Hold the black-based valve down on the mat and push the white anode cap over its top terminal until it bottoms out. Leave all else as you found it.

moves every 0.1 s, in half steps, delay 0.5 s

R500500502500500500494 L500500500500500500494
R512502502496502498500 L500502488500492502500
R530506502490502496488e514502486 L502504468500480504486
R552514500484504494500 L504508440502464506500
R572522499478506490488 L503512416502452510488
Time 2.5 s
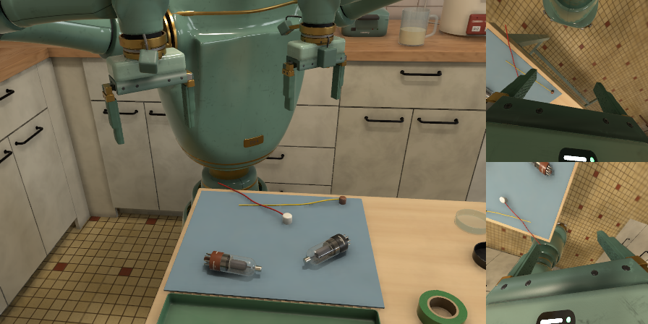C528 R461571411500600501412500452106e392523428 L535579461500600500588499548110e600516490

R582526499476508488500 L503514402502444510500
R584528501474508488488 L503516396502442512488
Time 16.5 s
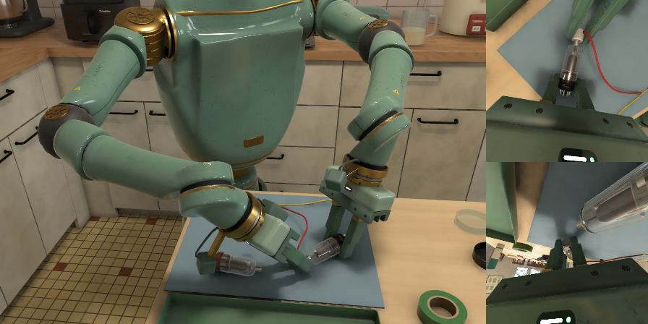C528 R520615379563577510448532579017e424568410 L536616389477596486446500584029e568549465

R504498506
R506498508 L496498500
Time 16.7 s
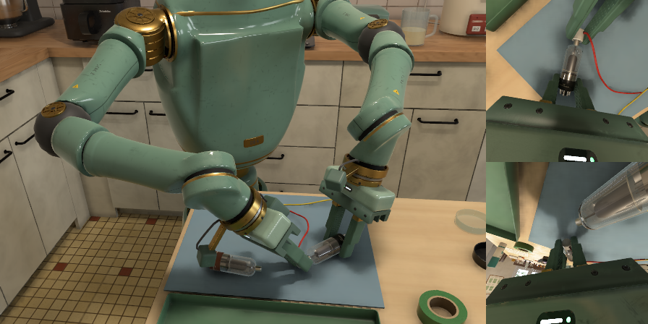C528 R520615379561579507448533579017e424567410 L537616389477596486446500584029e568549465

R508498508 L494498498
R508498508
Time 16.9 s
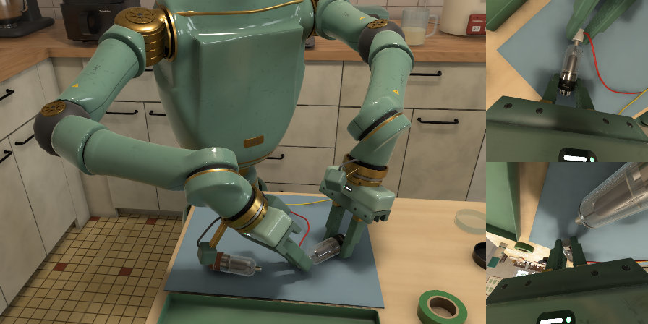C528 R520615379561579507448534579017e424567410 L537616389477596486446500584029e568549465

R510498510 L492500496
hold
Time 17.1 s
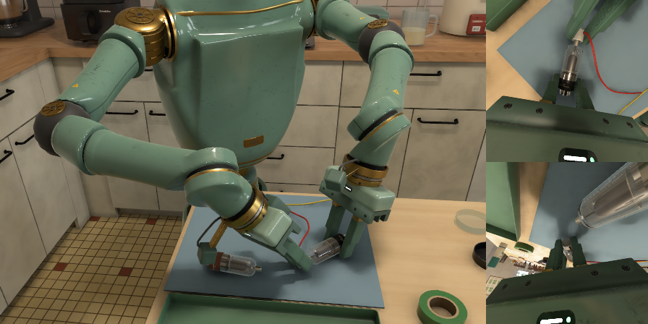C528 R520615379561579506449534579017e424567410 L537616389477596486446500584029e568549465

hold
hold
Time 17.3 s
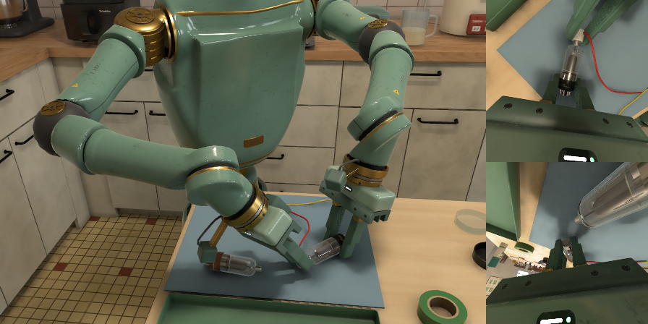C528 R520615379561579506449534579017e424567410 L537616389477596486446500584029e568549465

R510498512 L490498496
R514498512 L488498496
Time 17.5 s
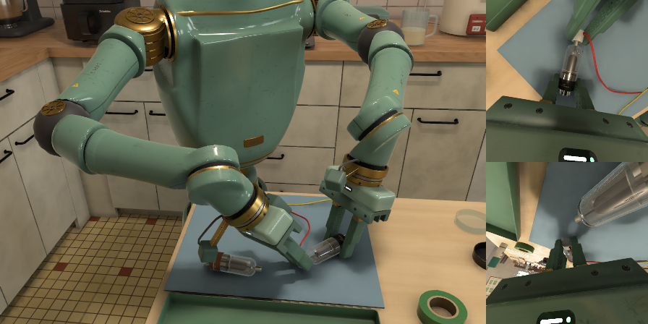C528 R521615379561579505449534579017e424567410 L537616389477596486446500584029e567549465

R514498514 L486500494
R516498516 L484500494
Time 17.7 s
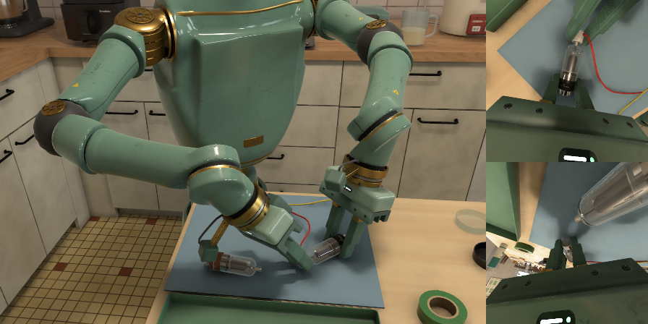C528 R521615379561579505449534579017e424567410 L537616389477596486447500585029e567549465

R518498518 L482500494
R516500516 L484498494
hold
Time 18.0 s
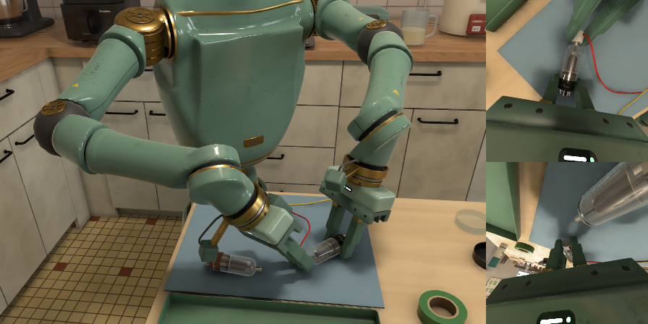C528 R521615379561579505449534579017e424567410 L537616389478597486447500585029e567549465

R518498516 L482498494
hold
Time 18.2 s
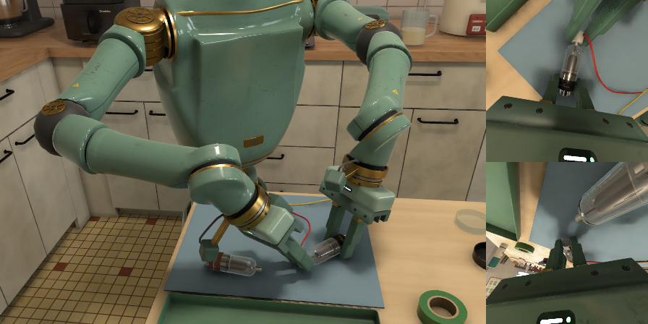C528 R521614379560580505449534579017e424567410 L536616388478597486447500585029e566549465

hold
R510498514 L486498498
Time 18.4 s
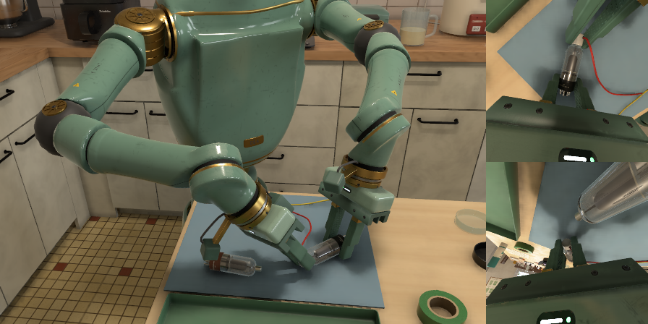C528 R521614379560580504449534579017e424567410 L536616388478597487447500585029e565549465

R502498508 L490498502
R498500504 L496498502
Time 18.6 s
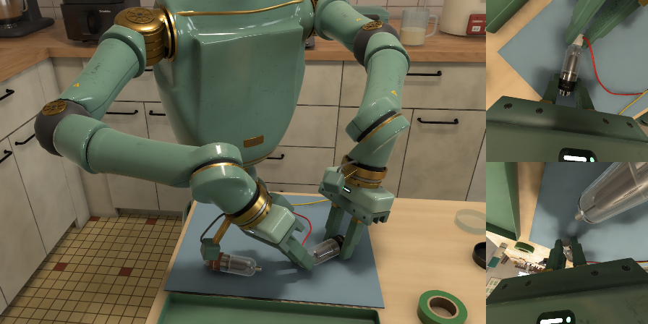C528 R521614379560580504449534579017e424567410 L536616388479597487447500585029e565549465

R496500500 L500498502
hold
hold
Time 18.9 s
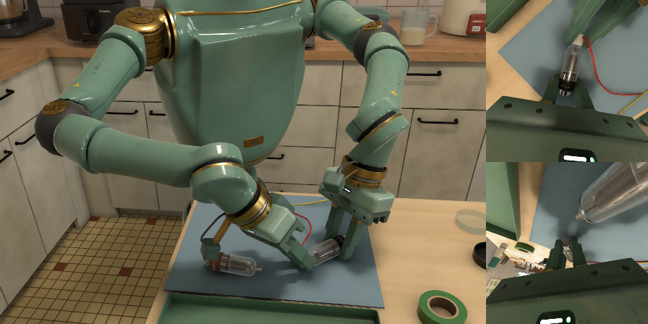C528 R521614379560580504449534579017e424566410 L536616388478597487447500585029e565549465

hold
R498500500
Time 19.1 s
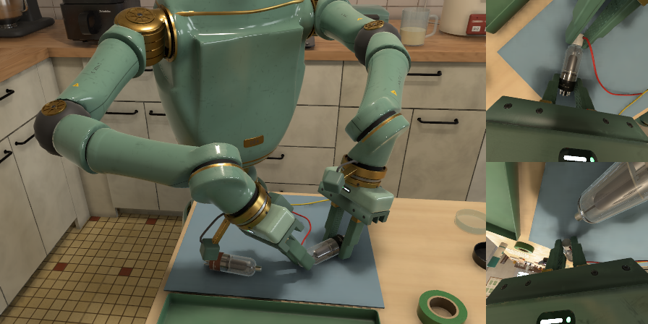C528 R521614379561579506449534579017e424567410 L536616389478596486446500584029e567549465

R500500502500500502511 L502498502500500500517
hold
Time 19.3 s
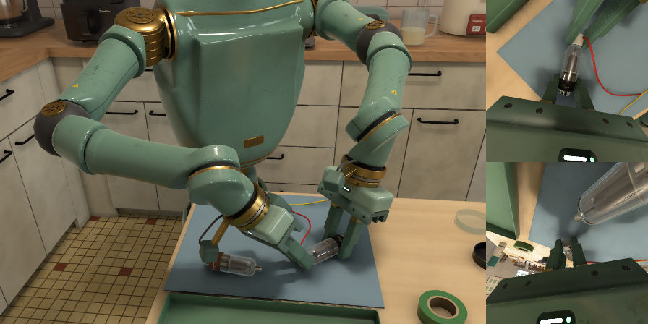C528 R521614379562578507448534579017e424567410 L536616389477596486446500584029e567549465

hold
hold
R498500500 L500496500
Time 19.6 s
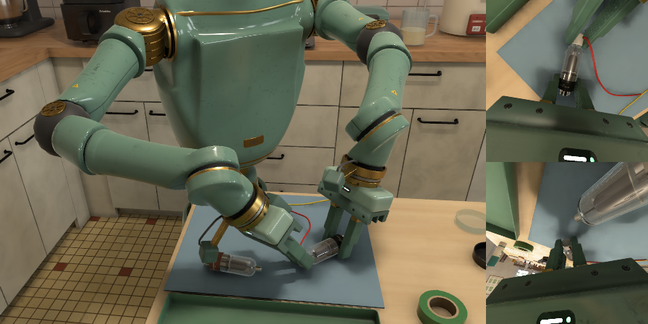C528 R521614379562578507448534579017e424567410 L536616389477596486446500584029e567549465

R490492496 L500484502
R480480488500500500507 L502466504500500500507
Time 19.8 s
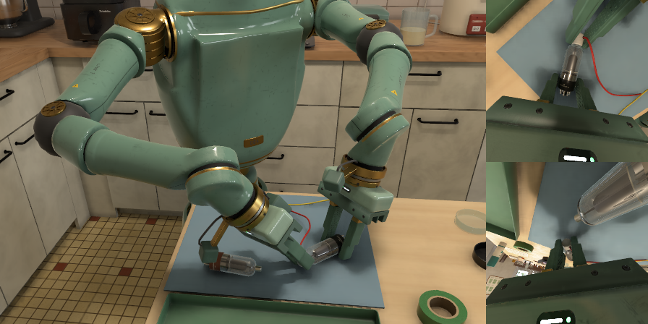C528 R521614379561579507448534579028e424567410 L536616389477596486446500584046e567549465

R470458480 L504444506
R462444476500500500510 L506430506500500500505
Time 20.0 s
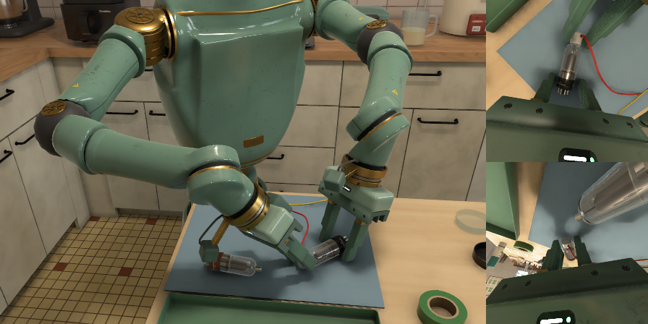C528 R521614379561579507448534579027e424567410 L536616389477596486446500584046e567549465

R462438478 L508426508
R468440480500500500505 L508428506
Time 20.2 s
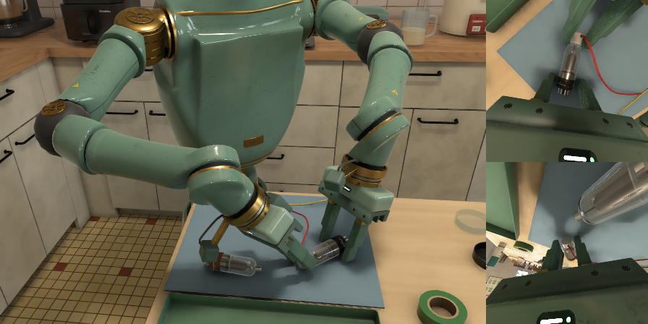C528 R520614379561579507448533579028e424567410 L536615389477596486446500584046e567548465

R476448484 L506440506e506464506
R482460490 L504454504e502472506
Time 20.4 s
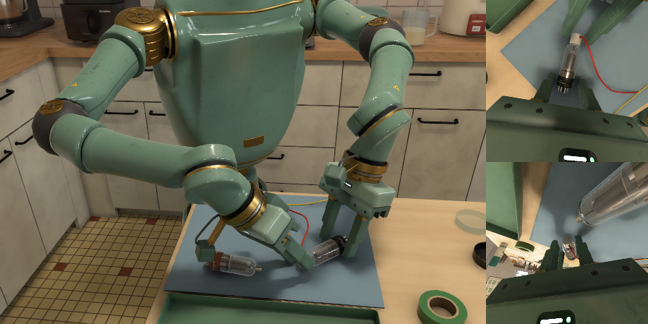C528 R518612377561579507448533579035e422565410 L536612389477596486446500584053e569545466

R490478496 L502474504e502484504
L500490502500500500503e502494504
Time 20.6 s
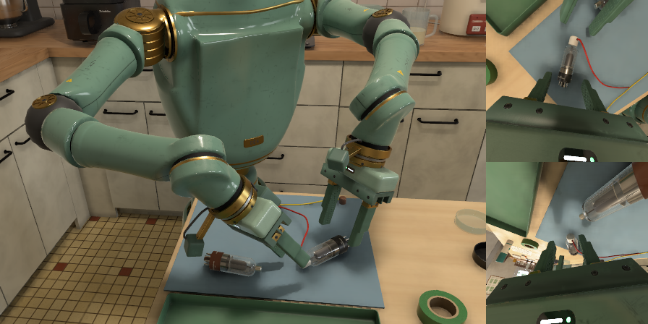C528 R513604374561579507448533579045e419562410 L537602390477596486446500584058e571540466

R502498500 Le500498500
hold
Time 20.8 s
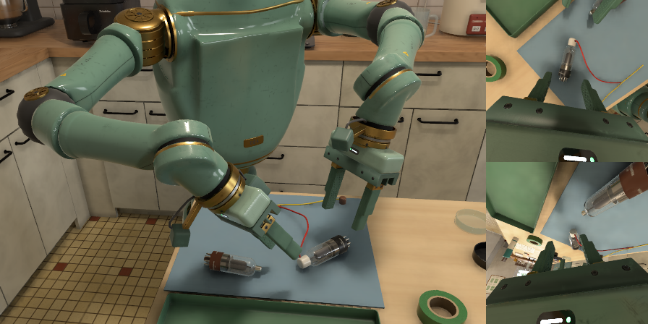C528 R511599373561579507448534579050e418559410 L538597390477596485446500584058e572537467

hold
hold
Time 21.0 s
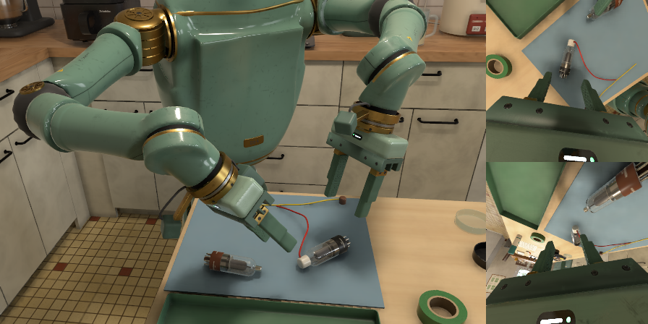C528 R509596372561579507448534579050e417558410 L538593390477596486446500584058e572535467

L500500502
hold
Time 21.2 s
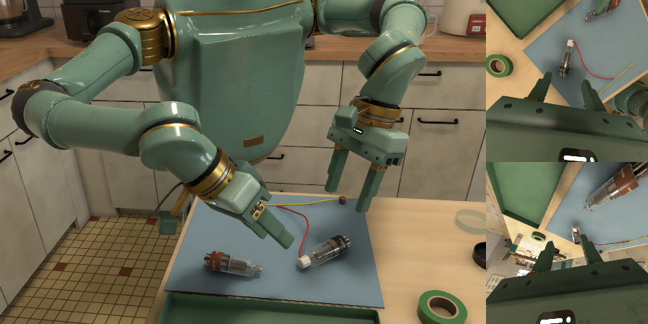C528 R509596372561579507448533579050e418558410 L538593390477596486446500584061e572534468

hold
hold
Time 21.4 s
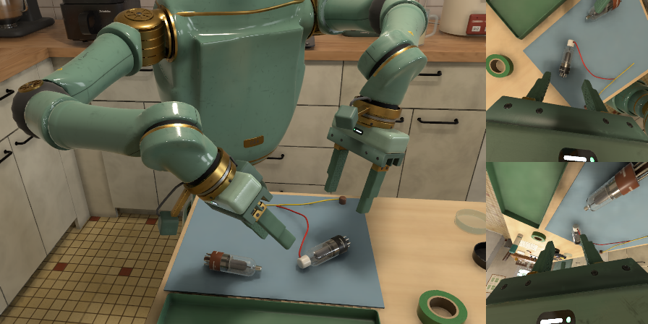C528 R510596372561579507448533579050e418558410 L538593390477596486446500584061e572534467

hold
hold
hold
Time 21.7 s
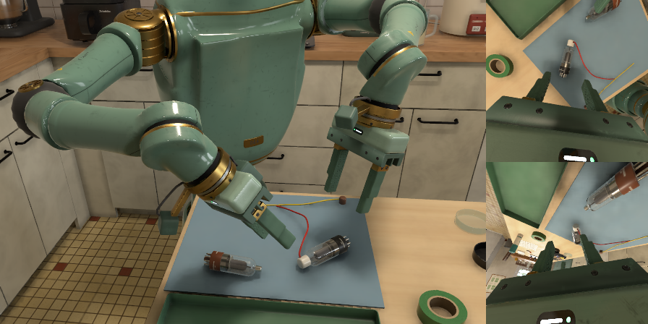C528 R510596372561579507448533579050e418558410 L539593390477596486446500584061e572534467

hold
hold
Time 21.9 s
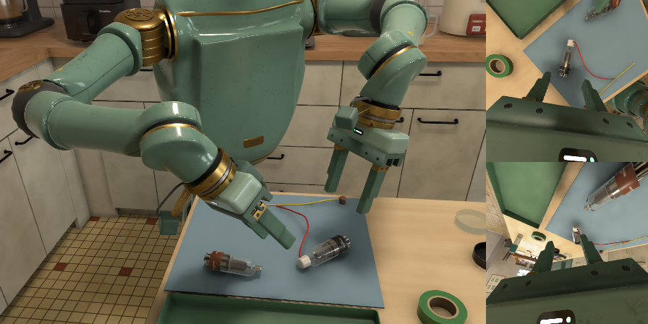C528 R510596372561579507448533579050e418558410 L539593390477596486446500584061e572534467

hold
hold
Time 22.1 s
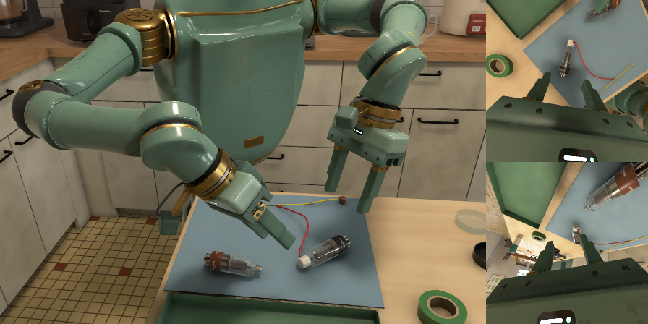C528 R510596372561579507448533579050e418558410 L539593390477596486446500584061e572534467

hold
hold
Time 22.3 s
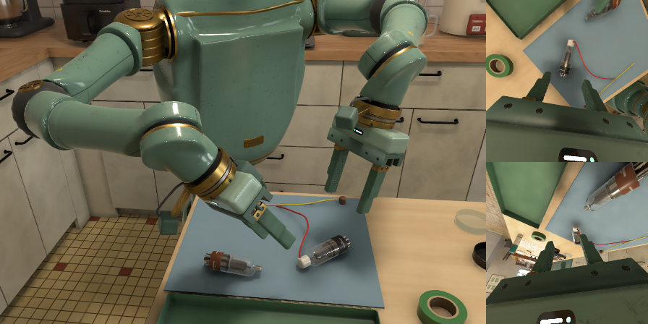C528 R510596372561579507448533579050e418558410 L539593390477596486446500584061e572534467

hold
hold
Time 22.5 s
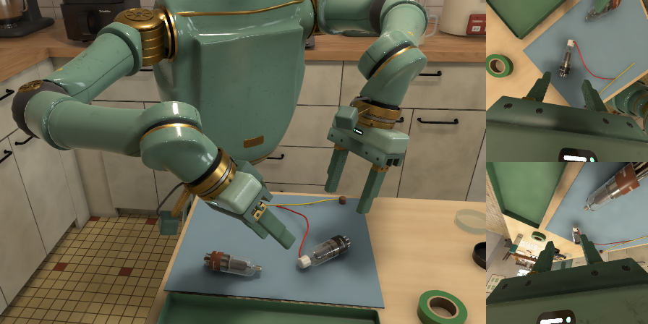C528 R510596372561579507448533579050e418558410 L539593390477596486446500584061e572534467

done
